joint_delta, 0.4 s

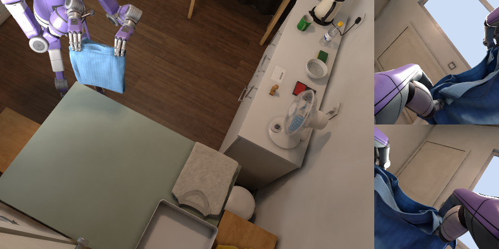R joints 35 -7 -78 130 -68 -112 42, 325 62 1143, 68 -13 -72, 71 -12 70, 2, tips 14 44 122, 18 61 126, 4 60 126, -13 55 122. L joints 8 18 34 138 74 -71 -26, 388 232 1145, 59 -37 -72, -61 38 -69, 1, tips 20 -43 121, 16 -61 126, 4 -58 125, -13 -54 122. Torso joints 521. Base. Camera 1307 84 2426, -33 26 -91, 30 94 16

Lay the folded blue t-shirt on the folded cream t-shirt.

R500500500499499500500498t505526486i502478491m501489495r500499499 L500500500499501500499499t500475487i504522491m500509495r500500500 B521563460
